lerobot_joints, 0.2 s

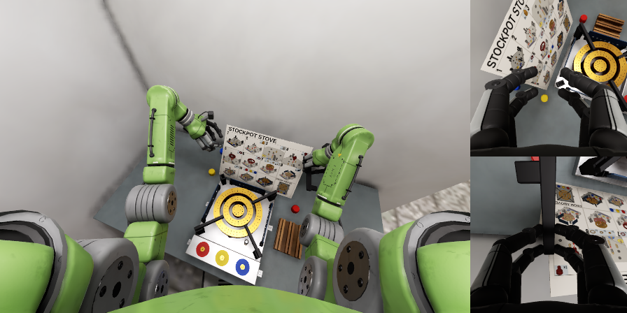R joints 25 -6 46 84 118 164 6, 479 -334 219, 17 13 -98, 15 98 15, 11, tips 18 -13 146, 18 14 146, -18 14 146, -18 -14 146. L joints 3 -4 87 32 92 -142 65, 543 78 326, 3 -56 -83, -100 1 -5, 33, tips 18 25 147, 18 -24 147, -18 -24 146, -18 24 147. Torso joints 829. Base. Head 0 55. Camera 108 -1 845, 57 0 -82, 0 -100 0
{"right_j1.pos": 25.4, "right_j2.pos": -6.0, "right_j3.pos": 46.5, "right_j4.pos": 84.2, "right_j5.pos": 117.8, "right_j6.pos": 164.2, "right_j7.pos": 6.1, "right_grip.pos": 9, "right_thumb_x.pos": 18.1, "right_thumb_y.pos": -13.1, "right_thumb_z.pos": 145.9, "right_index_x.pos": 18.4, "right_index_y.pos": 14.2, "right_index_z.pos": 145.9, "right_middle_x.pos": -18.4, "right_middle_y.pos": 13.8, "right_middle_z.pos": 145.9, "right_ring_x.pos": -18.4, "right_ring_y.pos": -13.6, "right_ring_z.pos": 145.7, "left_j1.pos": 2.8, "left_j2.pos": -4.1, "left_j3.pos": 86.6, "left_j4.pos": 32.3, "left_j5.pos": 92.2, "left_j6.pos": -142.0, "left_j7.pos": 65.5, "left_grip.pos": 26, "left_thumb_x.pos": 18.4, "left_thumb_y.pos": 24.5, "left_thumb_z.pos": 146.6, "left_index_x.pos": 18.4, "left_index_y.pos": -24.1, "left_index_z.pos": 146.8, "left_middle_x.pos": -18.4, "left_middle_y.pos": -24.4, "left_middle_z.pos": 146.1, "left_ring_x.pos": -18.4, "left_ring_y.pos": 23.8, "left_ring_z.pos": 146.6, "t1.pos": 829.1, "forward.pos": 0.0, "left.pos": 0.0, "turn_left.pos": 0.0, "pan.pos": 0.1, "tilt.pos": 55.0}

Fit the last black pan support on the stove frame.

{"right_j1.pos": 19.8, "right_j2.pos": -9.0, "right_j3.pos": 58.2, "right_j4.pos": 76.0, "right_j5.pos": 122.2, "right_j6.pos": 165.9, "right_j7.pos": 16.7, "right_grip.pos": 0, "right_thumb_x.pos": 18.1, "right_thumb_y.pos": 14.0, "right_thumb_z.pos": 130.8, "right_index_x.pos": 18.4, "right_index_y.pos": -22.8, "right_index_z.pos": 122.6, "right_middle_x.pos": -18.4, "right_middle_y.pos": -23.9, "right_middle_z.pos": 122.6, "right_ring_x.pos": -18.4, "right_ring_y.pos": 22.8, "right_ring_z.pos": 123.3, "left_j1.pos": 2.7, "left_j2.pos": -7.3, "left_j3.pos": 87.9, "left_j4.pos": 30.5, "left_j5.pos": 101.7, "left_j6.pos": -141.8, "left_j7.pos": 88.9, "left_grip.pos": 26, "left_thumb_x.pos": 18.4, "left_thumb_y.pos": 24.5, "left_thumb_z.pos": 146.6, "left_index_x.pos": 18.4, "left_index_y.pos": -24.0, "left_index_z.pos": 146.9, "left_middle_x.pos": -18.4, "left_middle_y.pos": -24.8, "left_middle_z.pos": 146.2, "left_ring_x.pos": -18.4, "left_ring_y.pos": 23.7, "left_ring_z.pos": 146.7, "t1.pos": 825.0, "forward.pos": -0.1, "left.pos": 0.0, "turn_left.pos": 0.0, "pan.pos": 0.1, "tilt.pos": 55.0}
